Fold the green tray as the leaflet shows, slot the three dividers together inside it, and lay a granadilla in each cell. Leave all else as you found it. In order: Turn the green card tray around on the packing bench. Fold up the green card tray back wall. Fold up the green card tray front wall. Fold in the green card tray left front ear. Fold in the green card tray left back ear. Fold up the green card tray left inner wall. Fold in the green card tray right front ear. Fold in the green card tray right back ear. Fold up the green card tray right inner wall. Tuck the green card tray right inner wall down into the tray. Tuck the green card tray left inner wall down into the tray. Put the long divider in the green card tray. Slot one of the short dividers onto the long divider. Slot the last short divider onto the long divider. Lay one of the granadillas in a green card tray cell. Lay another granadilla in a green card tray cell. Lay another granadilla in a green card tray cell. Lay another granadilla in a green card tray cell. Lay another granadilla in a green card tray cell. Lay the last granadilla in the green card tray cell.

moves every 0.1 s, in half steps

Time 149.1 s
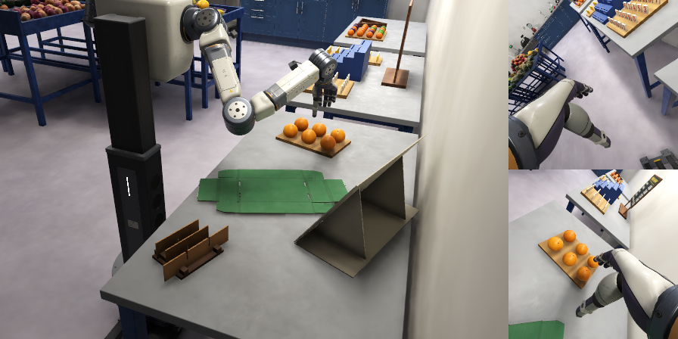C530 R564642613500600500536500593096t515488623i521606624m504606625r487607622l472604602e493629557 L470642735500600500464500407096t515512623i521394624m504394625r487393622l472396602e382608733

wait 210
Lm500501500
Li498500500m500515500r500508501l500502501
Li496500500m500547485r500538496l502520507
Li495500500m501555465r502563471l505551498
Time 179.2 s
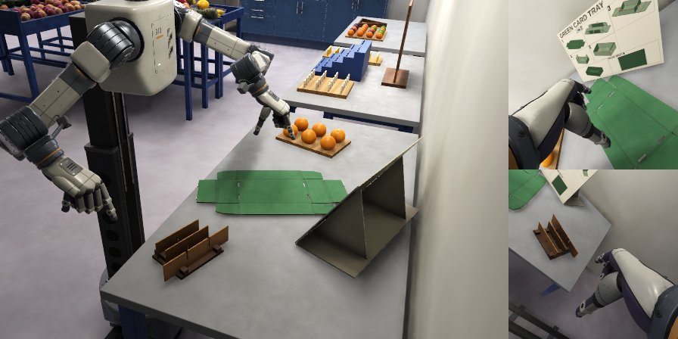C530 R414642445500600500597500478072t515488623i515606624m506544575r490540566l478539560e348629507 L522642554500600500403500522072t515512623i515394624m506456574r490460566l478461560e508608642

hold
hold
hold
hold
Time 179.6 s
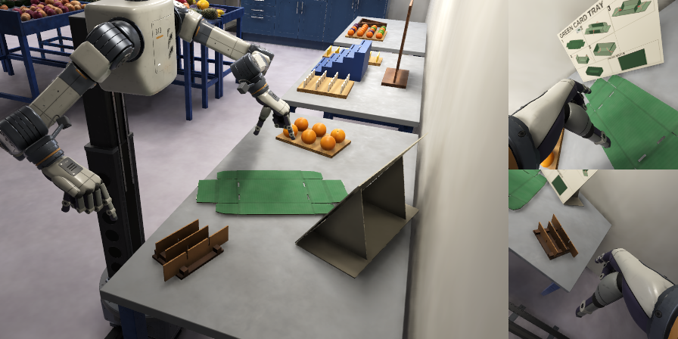C530 R414642445500600500597500478072t515488623i515606624m506544575r490540566l478539560e348629507 L522642554500600500403500522072t515512623i515394624m506456574r490460566l478461560e508608642

hold
hold
hold
hold
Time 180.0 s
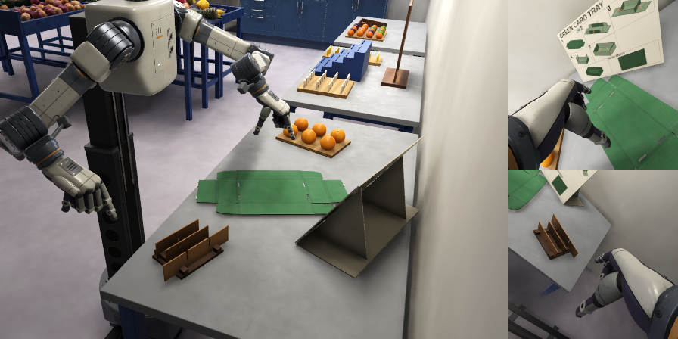C530 R414642445500600500597500478072t515488623i515606624m506544575r490540566l478539560e348629507 L522642554500600500403500522072t515512623i515394624m506456574r490460566l478461560e508608642

hold
hold
hold
hold
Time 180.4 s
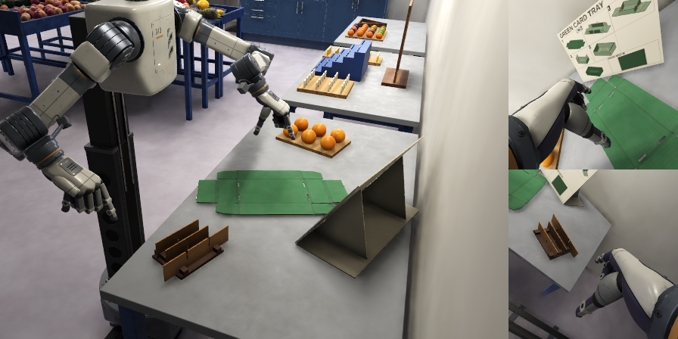C530 R414642445500600500597500478072t515488623i515606624m506544575r490540566l478539560e348629507 L522642554500600500403500522072t515512623i515394624m506456574r490460566l478461560e508608642

hold
hold
hold
hold
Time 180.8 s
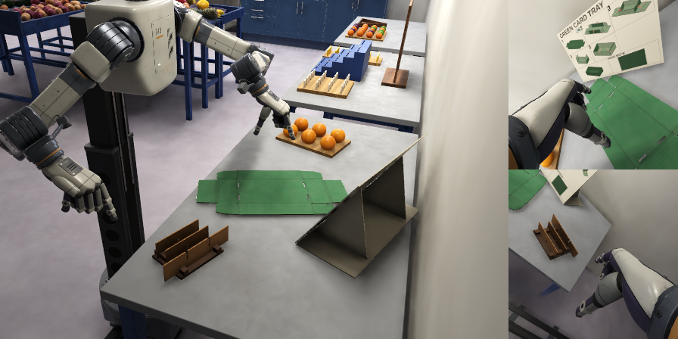C530 R414642445500600500597500478072t515488623i515606624m506544575r490540566l478539560e348629507 L522642554500600500403500522072t515512623i515394624m506456574r490460566l478461560e508608642

hold
hold
hold
hold
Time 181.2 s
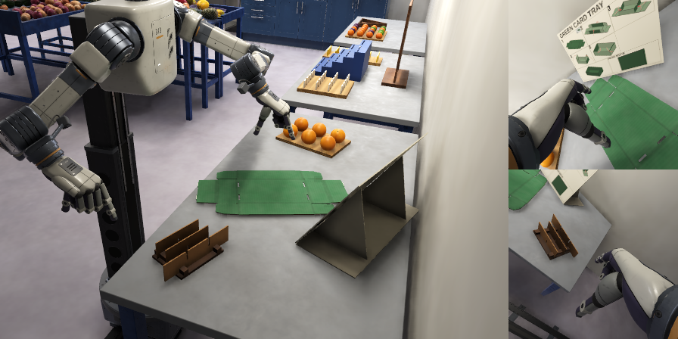C530 R414642445500600500597500478072t515488623i515606624m506544575r490540566l478539560e348629507 L522642554500600500403500522072t515512623i515394624m506456574r490460566l478461560e508608642

hold
hold
hold
hold
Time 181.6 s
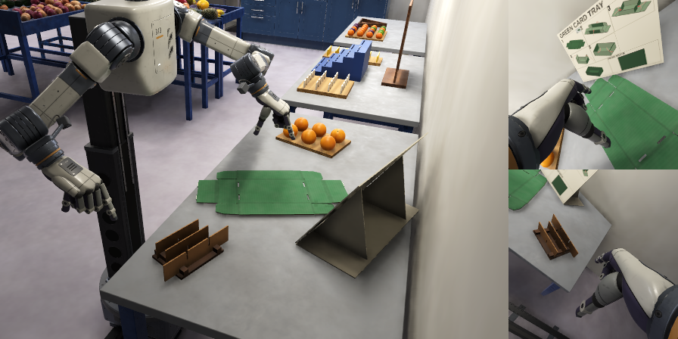C530 R414642445500600500597500478072t515488623i515606624m506544575r490540566l478539560e348629507 L522642554500600500403500522072t515512623i515394624m506456574r490460566l478461560e508608642

hold
hold
hold
hold
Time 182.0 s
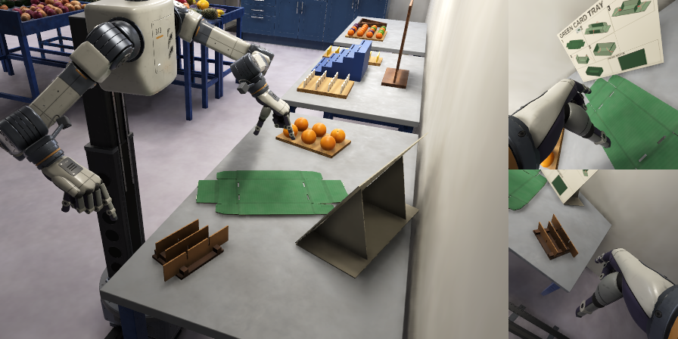C530 R414642445500600500597500478072t515488623i515606624m506544575r490540566l478539560e348629507 L522642554500600500403500522072t515512623i515394624m506456574r490460566l478461560e508608642

hold
hold
hold
hold
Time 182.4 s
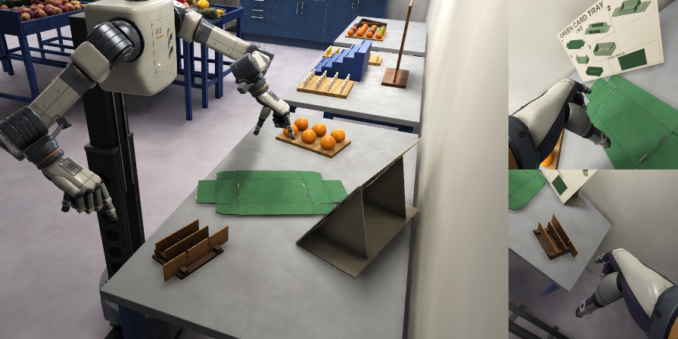C530 R414642445500600500597500478072t515488623i515606624m506544575r490540566l478539560e348629507 L522642554500600500403500522072t515512623i515394624m506456574r490460566l478461560e508608642

hold
hold
hold
hold
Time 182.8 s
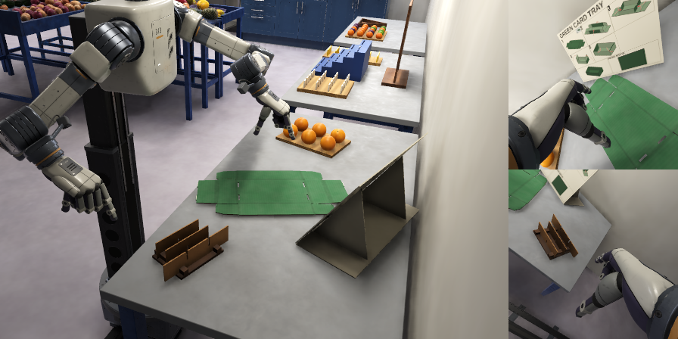C530 R414642445500600500597500478072t515488623i515606624m506544575r490540566l478539560e348629507 L522642554500600500403500522072t515512623i515394624m506456574r490460566l478461560e508608642

hold
hold
hold
hold
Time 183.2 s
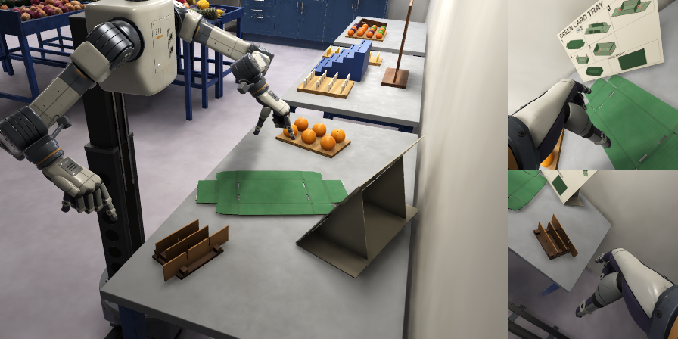C530 R414642445500600500597500478072t515488623i515606624m506544575r490540566l478539560e348629507 L522642554500600500403500522072t515512623i515394624m506456574r490460566l478461560e508608642

hold
hold
hold
hold
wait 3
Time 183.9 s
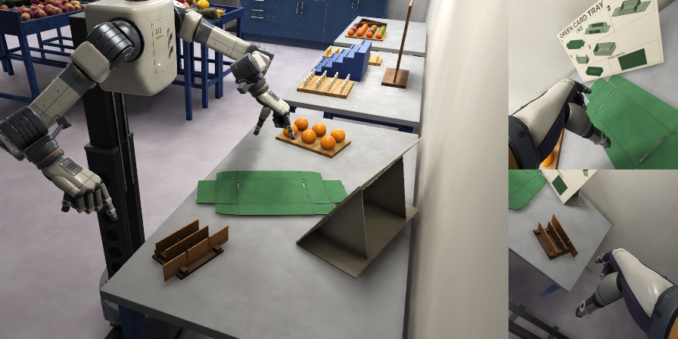C530 R414642445500600500597500478072t515488623i515606624m506544575r490540566l478539560e348629507 L522642554500600500403500522072t515512623i515394624m506456574r490460566l478461560e508608642

hold
hold
hold
hold
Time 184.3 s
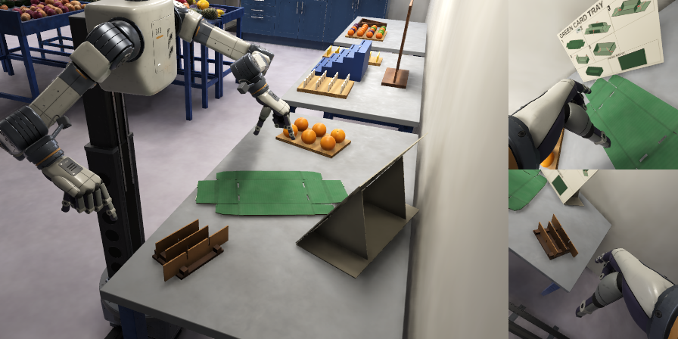C530 R414642445500600500597500478072t515488623i515606624m506544575r490540566l478539560e348629507 L522642554500600500403500522072t515512623i515394624m506456574r490460566l478461560e508608642

hold
hold
hold
hold
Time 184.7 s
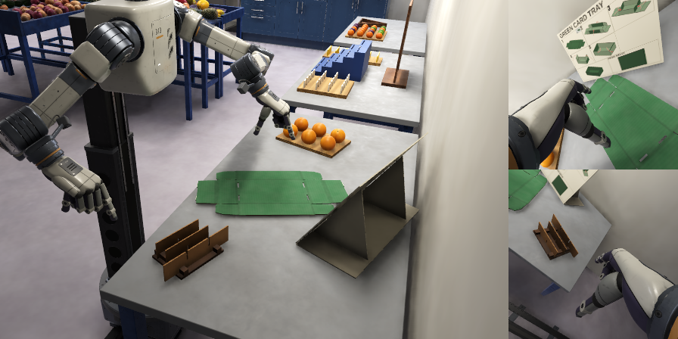C530 R414642445500600500597500478072t515488623i515606624m506544575r490540566l478539560e348629507 L522642554500600500403500522072t515512623i515394624m506456574r490460566l478461560e508608642

hold
hold
hold
hold
hold
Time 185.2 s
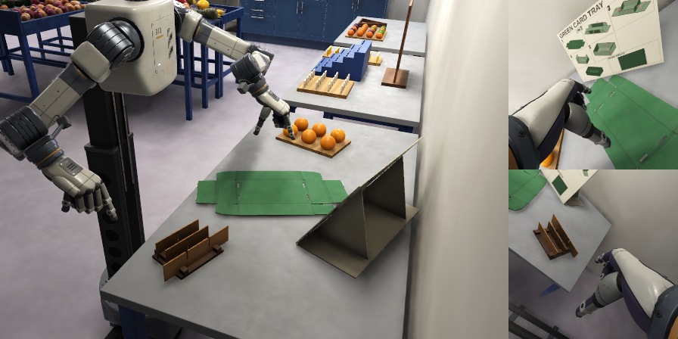C530 R414642445500600500597500478072t515488623i515606624m506544575r490540566l478539560e348629507 L522642554500600500403500522072t515512623i515394624m506456574r490460566l478461560e508608642

hold
hold
hold
hold
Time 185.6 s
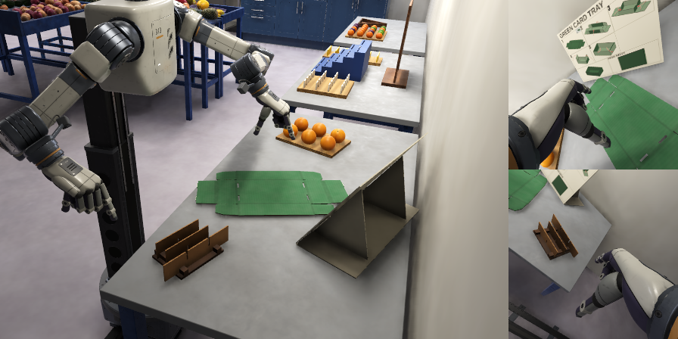C530 R414642445500600500597500478072t515488623i515606624m506544575r490540566l478539560e348629507 L522642554500600500403500522072t515512623i515394624m506456574r490460566l478461560e508608642

hold
hold
hold
hold
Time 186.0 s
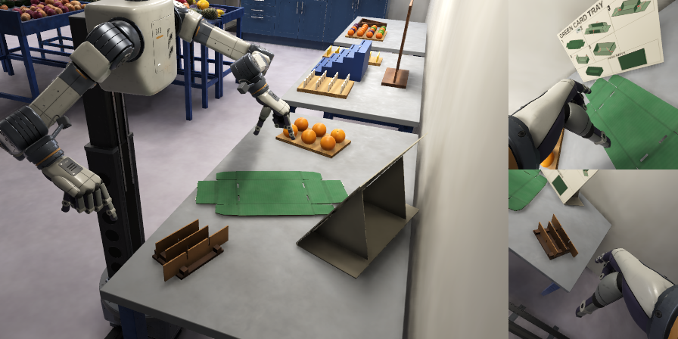C530 R414642445500600500597500478072t515488623i515606624m506544575r490540566l478539560e348629507 L522642554500600500403500522072t515512623i515394624m506456574r490460566l478461560e508608642

hold
hold
hold
hold
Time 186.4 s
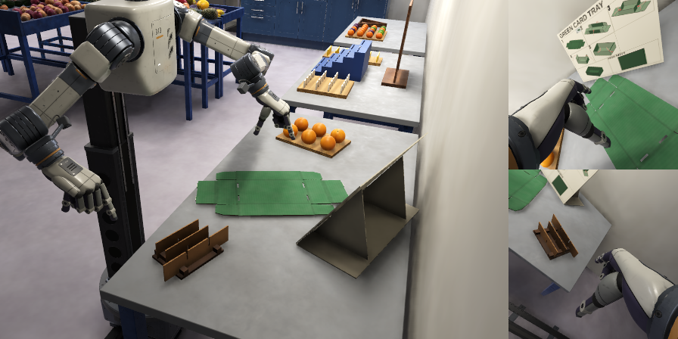C530 R414642445500600500597500478072t515488623i515606624m506544575r490540566l478539560e348629507 L522642554500600500403500522072t515512623i515394624m506456574r490460566l478461560e508608642

hold
hold
hold
hold
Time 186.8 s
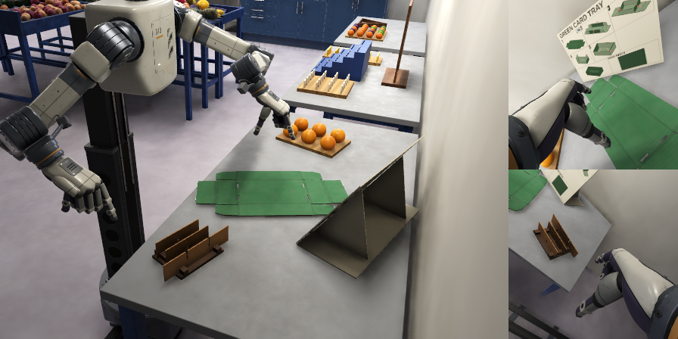C530 R414642445500600500597500478072t515488623i515606624m506544575r490540566l478539560e348629507 L522642554500600500403500522072t515512623i515394624m506456574r490460566l478461560e508608642

hold
hold
hold
hold
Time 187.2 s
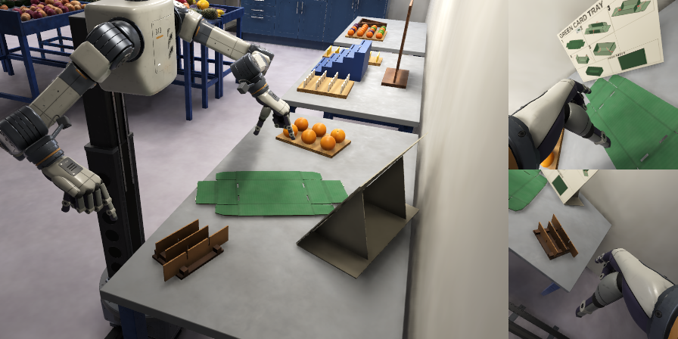C530 R414642445500600500597500478072t515488623i515606624m506544575r490540566l478539560e348629507 L522642554500600500403500522072t515512623i515394624m506456574r490460566l478461560e508608642

hold
hold
hold
hold
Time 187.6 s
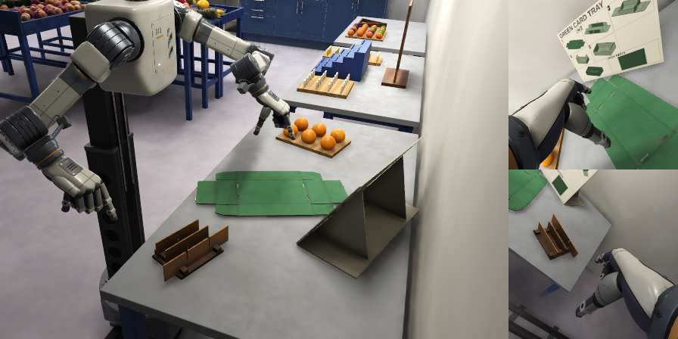C530 R414642445500600500597500478072t515488623i515606624m506544575r490540566l478539560e348629507 L522642554500600500403500522072t515512623i515394624m506456574r490460566l478461560e508608642

hold
hold
hold
hold
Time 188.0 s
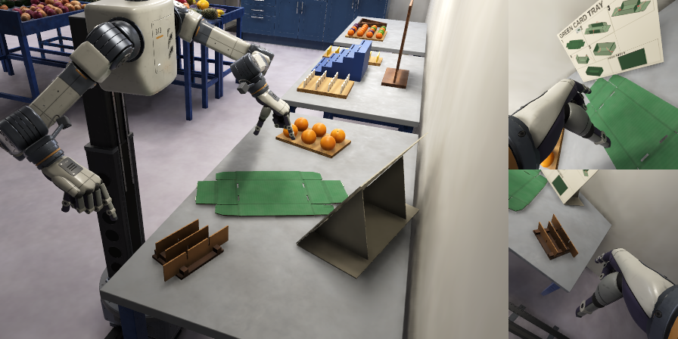C530 R414642445500600500597500478072t515488623i515606624m506544575r490540566l478539560e348629507 L522642554500600500403500522072t515512623i515394624m506456574r490460566l478461560e508608642

hold
hold
hold
hold
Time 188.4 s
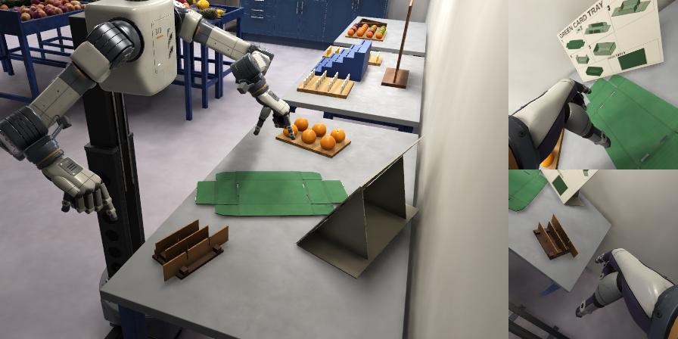C530 R414642445500600500597500478072t515488623i515606624m506544575r490540566l478539560e348629507 L522642554500600500403500522072t515512623i515394624m506456574r490460566l478461560e508608642

hold
hold
hold
hold
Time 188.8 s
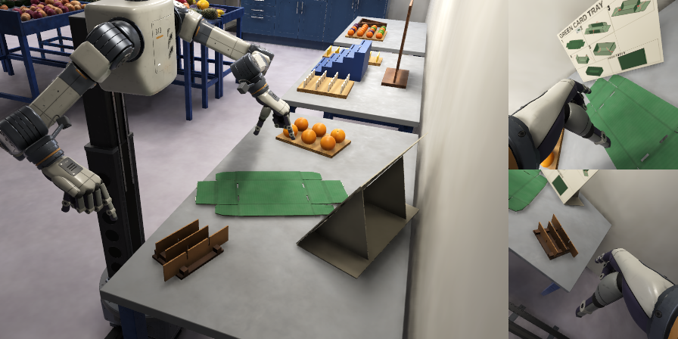C530 R414642445500600500597500478072t515488623i515606624m506544575r490540566l478539560e348629507 L522642554500600500403500522072t515512623i515394624m506456574r490460566l478461560e508608642

hold
hold
hold
hold
hold
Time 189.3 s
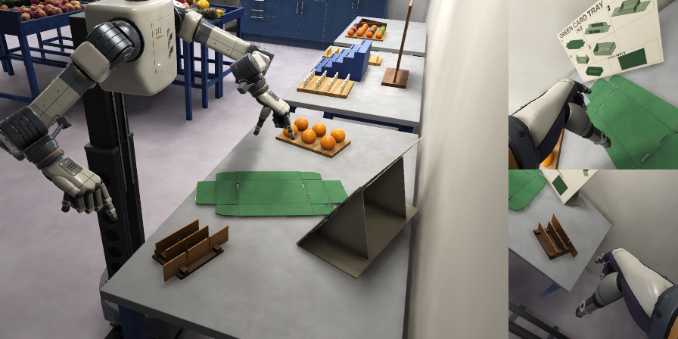C530 R414642445500600500597500478072t515488623i515606624m506544575r490540566l478539560e348629507 L522642554500600500403500522072t515512623i515394624m506456574r490460566l478461560e508608642

hold
hold
hold
hold
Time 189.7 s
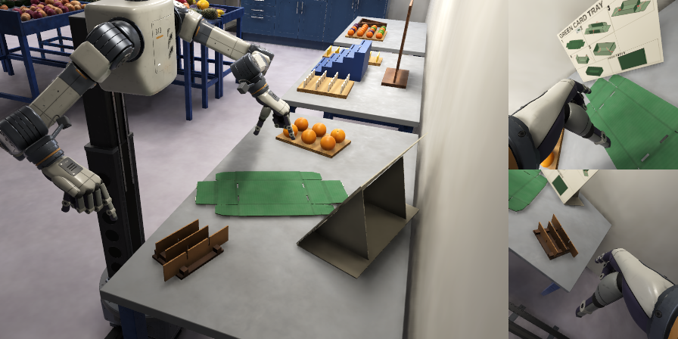C530 R414642445500600500597500478072t515488623i515606624m506544575r490540566l478539560e348629507 L522642554500600500403500522072t515512623i515394624m506456574r490460566l478461560e508608642

hold
hold
hold
hold
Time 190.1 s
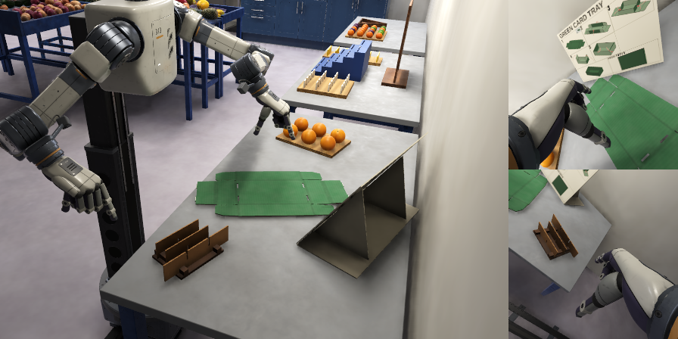C530 R414642445500600500597500478072t515488623i515606624m506544575r490540566l478539560e348629507 L522642554500600500403500522072t515512623i515394624m506456574r490460566l478461560e508608642

hold
hold
hold
hold
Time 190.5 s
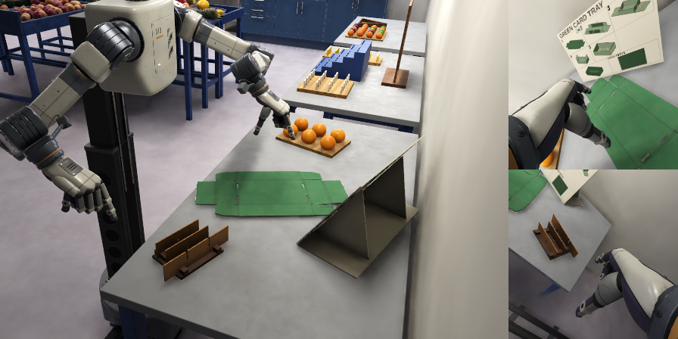C530 R414642445500600500597500478072t515488623i515606624m506544575r490540566l478539560e348629507 L522642554500600500403500522072t515512623i515394624m506456574r490460566l478461560e508608642

hold
hold
hold
hold
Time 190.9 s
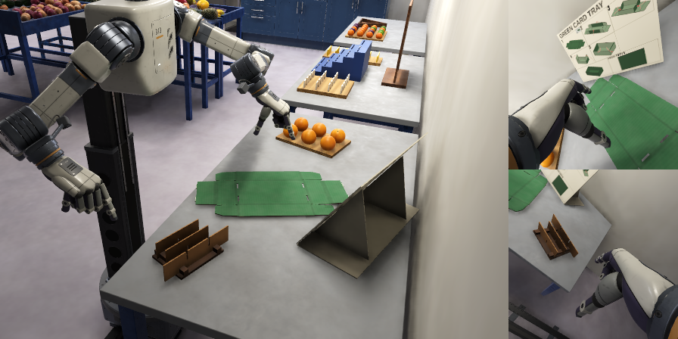C530 R414642445500600500597500478072t515488623i515606624m506544575r490540566l478539560e348629507 L522642554500600500403500522072t515512623i515394624m506456574r490460566l478461560e508608642

hold
hold
hold
hold
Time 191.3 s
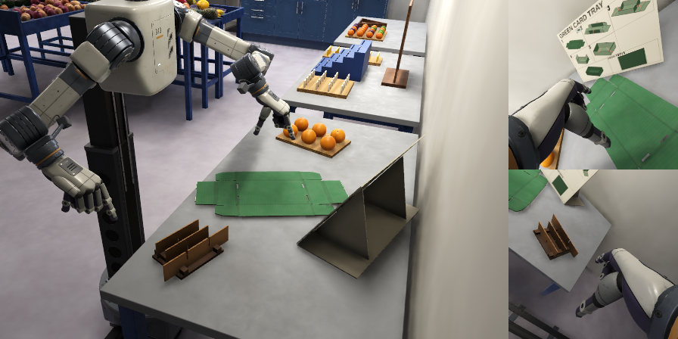C530 R414642445500600500597500478072t515488623i515606624m506544575r490540566l478539560e348629507 L522642554500600500403500522072t515512623i515394624m506456574r490460566l478461560e508608642

hold
hold
hold
hold
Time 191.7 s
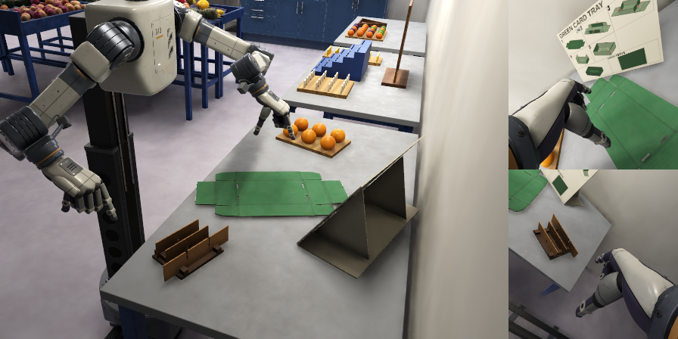C530 R414642445500600500597500478072t515488623i515606624m506544575r490540566l478539560e348629507 L522642554500600500403500522072t515512623i515394624m506456574r490460566l478461560e508608642

hold
hold
hold
hold
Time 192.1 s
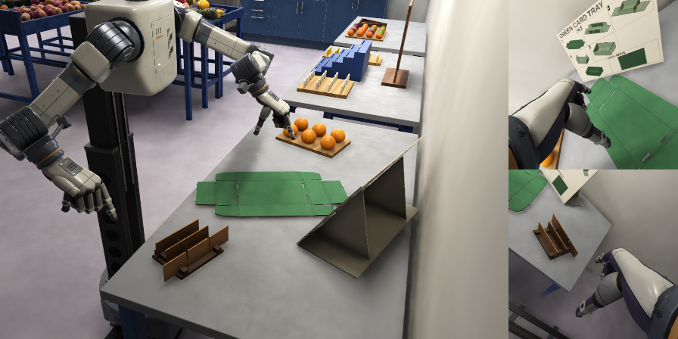C530 R414642445500600500597500478072t515488623i515606624m506544575r490540566l478539560e348629507 L522642554500600500403500522072t515512623i515394624m506456574r490460566l478461560e508608642

hold
hold
hold
hold
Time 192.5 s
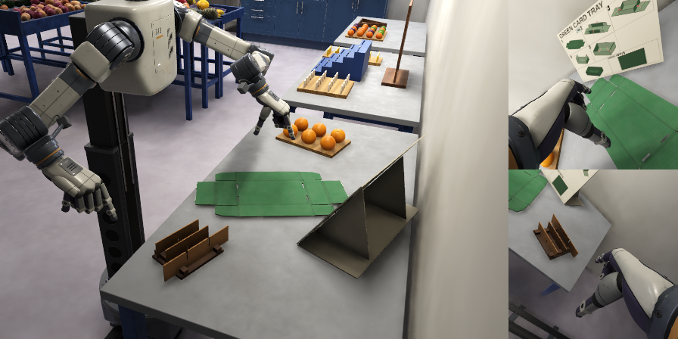C530 R414642445500600500597500478072t515488623i515606624m506544575r490540566l478539560e348629507 L522642554500600500403500522072t515512623i515394624m506456574r490460566l478461560e508608642

hold
hold
hold
hold
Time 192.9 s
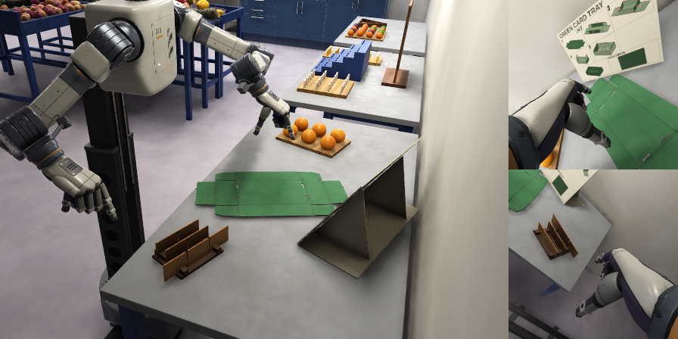C530 R414642445500600500597500478072t515488623i515606624m506544575r490540566l478539560e348629507 L522642554500600500403500522072t515512623i515394624m506456574r490460566l478461560e508608642

hold
hold
hold
hold
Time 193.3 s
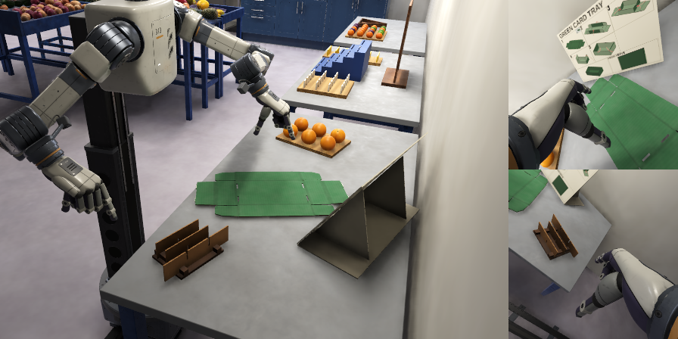C530 R414642445500600500597500478072t515488623i515606624m506544575r490540566l478539560e348629507 L522642554500600500403500522072t515512623i515394624m506456574r490460566l478461560e508608642

hold
hold
hold
hold
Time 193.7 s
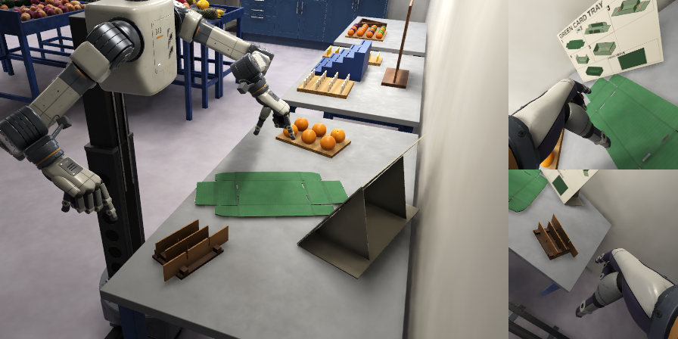C530 R414642445500600500597500478072t515488623i515606624m506544575r490540566l478539560e348629507 L522642554500600500403500522072t515512623i515394624m506456574r490460566l478461560e508608642

hold
hold
hold
hold
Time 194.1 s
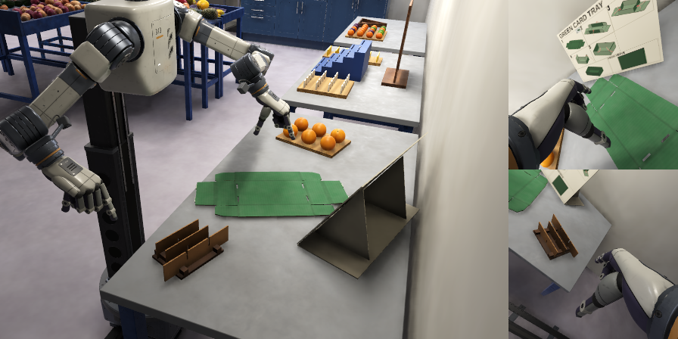C530 R414642445500600500597500478072t515488623i515606624m506544575r490540566l478539560e348629507 L522642554500600500403500522072t515512623i515394624m506456574r490460566l478461560e508608642

hold
hold
hold
hold
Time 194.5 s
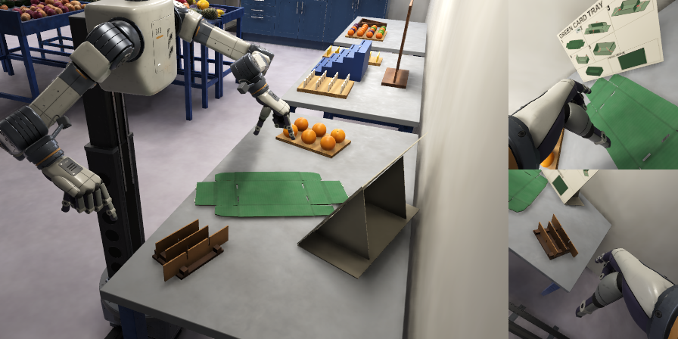C530 R414642445500600500597500478072t515488623i515606624m506544575r490540566l478539560e348629507 L522642554500600500403500522072t515512623i515394624m506456574r490460566l478461560e508608642

hold
hold
hold
hold
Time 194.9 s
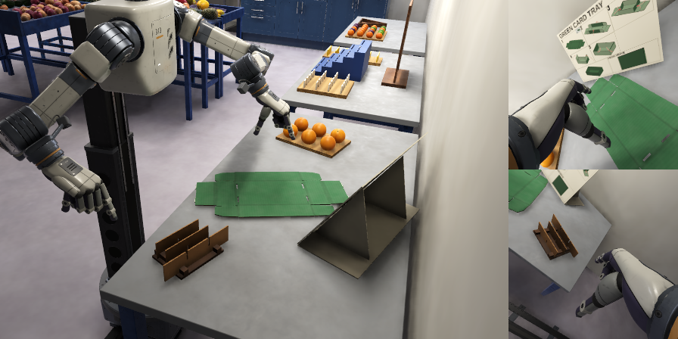C530 R414642445500600500597500478072t515488623i515606624m506544575r490540566l478539560e348629507 L522642554500600500403500522072t515512623i515394624m506456574r490460566l478461560e508608642

hold
hold
hold
hold
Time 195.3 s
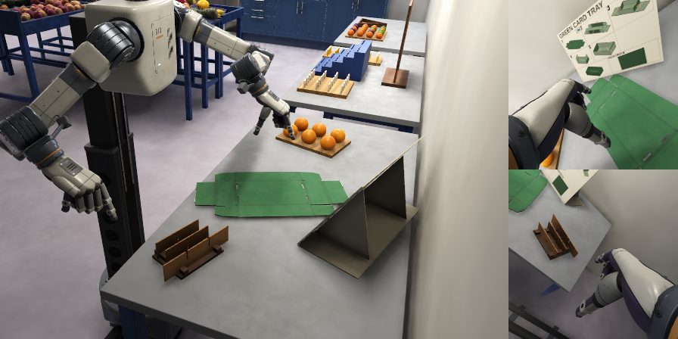C530 R414642445500600500597500478072t515488623i515606624m506544575r490540566l478539560e348629507 L522642554500600500403500522072t515512623i515394624m506456574r490460566l478461560e508608642

hold
hold
hold
hold
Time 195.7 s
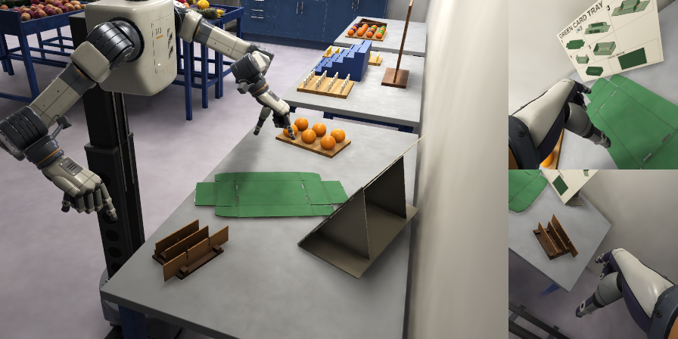C530 R414642445500600500597500478072t515488623i515606624m506544575r490540566l478539560e348629507 L522642554500600500403500522072t515512623i515394624m506456574r490460566l478461560e508608642

hold
hold
hold
hold
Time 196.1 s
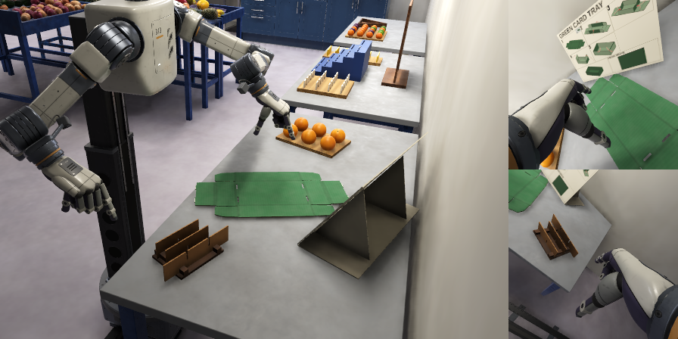C530 R414642445500600500597500478072t515488623i515606624m506544575r490540566l478539560e348629507 L522642554500600500403500522072t515512623i515394624m506456574r490460566l478461560e508608642

hold
hold
hold
hold
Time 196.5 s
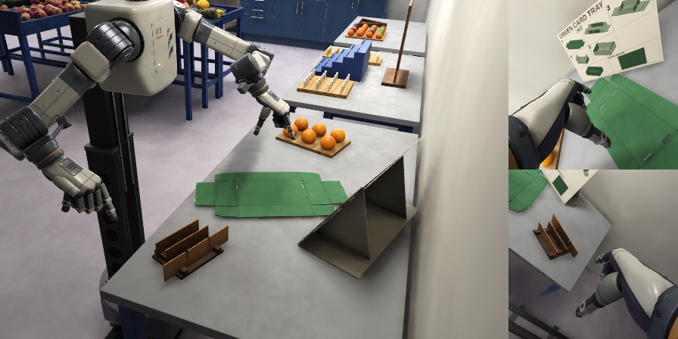C530 R414642445500600500597500478072t515488623i515606624m506544575r490540566l478539560e348629507 L522642554500600500403500522072t515512623i515394624m506456574r490460566l478461560e508608642

hold
hold
hold
hold
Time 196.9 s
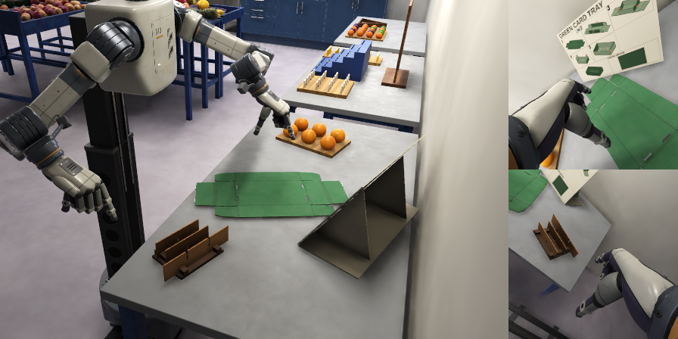C530 R414642445500600500597500478072t515488623i515606624m506544575r490540566l478539560e348629507 L522642554500600500403500522072t515512623i515394624m506456574r490460566l478461560e508608642

hold
hold
hold
hold
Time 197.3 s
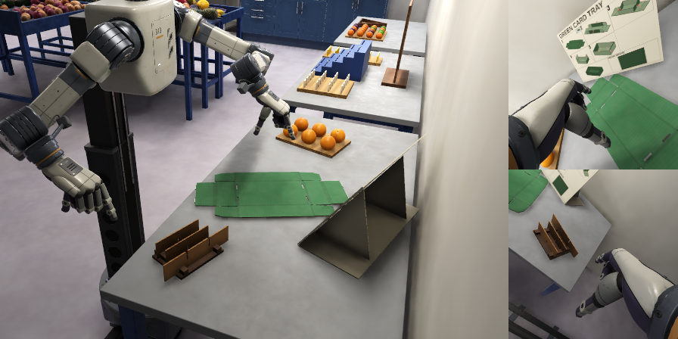C530 R414642445500600500597500478072t515488623i515606624m506544575r490540566l478539560e348629507 L522642554500600500403500522072t515512623i515394624m506456574r490460566l478461560e508608642

hold
hold
hold
hold
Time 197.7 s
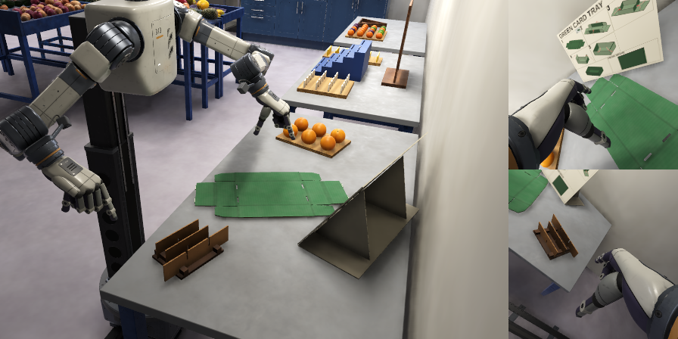C530 R414642445500600500597500478072t515488623i515606624m506544575r490540566l478539560e348629507 L522642554500600500403500522072t515512623i515394624m506456574r490460566l478461560e508608642

hold
hold
hold
hold
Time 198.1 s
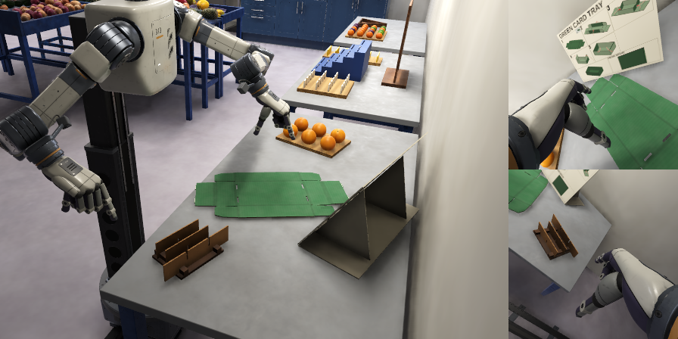C530 R414642445500600500597500478072t515488623i515606624m506544575r490540566l478539560e348629507 L522642554500600500403500522072t515512623i515394624m506456574r490460566l478461560e508608642

R504502502 L498502502
R522508514500496502500 L492516517500502502500
R543516527500494502500 L484536536503502506500
R574524546498490504500 L475560563503504510500
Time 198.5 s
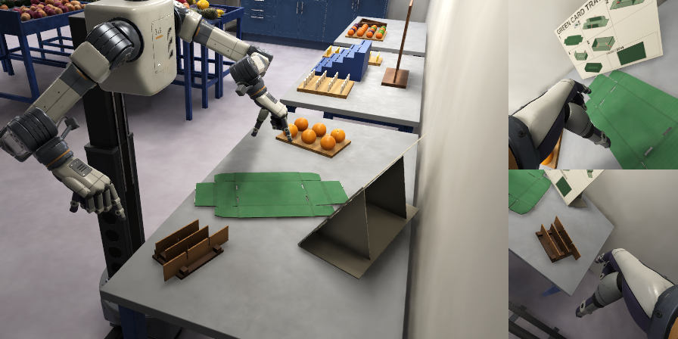C530 R419644448499600500598501480072t515488623i515606624m506544575r490540566l478539560e349629507 L519646559498600501403498523072t515512623i515394624m506456574r490460566l478461560e507609645

R595534560499486506500 L467578582504504514500
R608538566499482506500 L462588591504506514500e479538595
R610538568501482506500 L462588591504506516500e475532595
R610538568501484506500 L460588591504506516500e469528596
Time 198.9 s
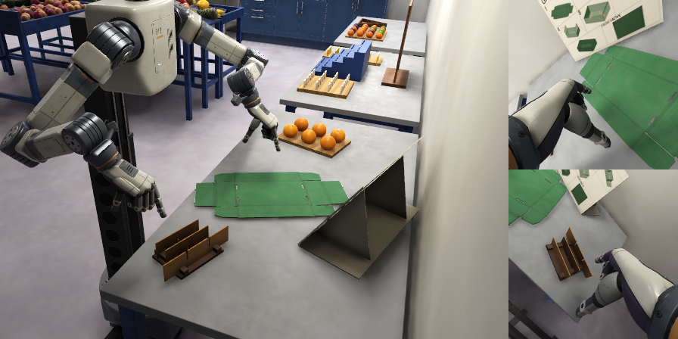C530 R440651461494600500599506491072t515488623i515606624m506544575r490540566l478539560e354632503 L512663576488599503404488527072t515512623i515394624m506456574r490460566l478461560e503617662

R608540568501484506500 L462588589504506516500e464524593
R608540566499484506500 L466584576503506512500
R608538568501482506500 L473578563503504510500
R608538566501484506500 L484564538
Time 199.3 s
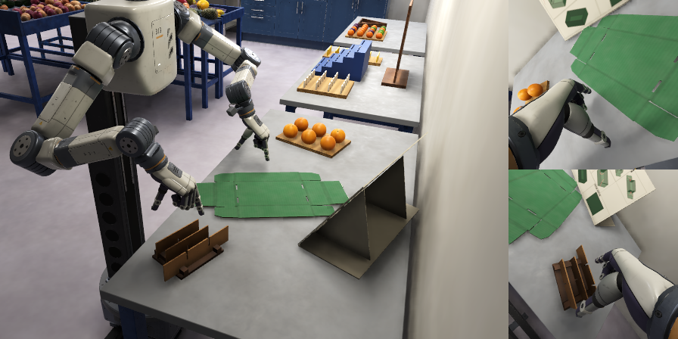C530 R461659474489599498599511503072t515488623i515606624m506544575r490540566l478539560e365633494 L505679591481598506407480530072t515512623i515394624m506456574r490460566l478461560e496621678

R610540566500484504500e588518460 L494552517
R610542566500484504500e599522471 L498530502
R610540568501482506500e609526482 L500512500500502500500
R608538568499482506500e614526493
